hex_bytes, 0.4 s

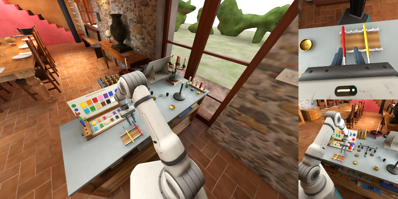R -131 670 448, 40 77 -50, -79 1 -62, 31. Base. Camera 745, 0 68 73, 100 0 0

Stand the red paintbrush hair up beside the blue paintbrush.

7DD77D8858008D07D9B8A800800800
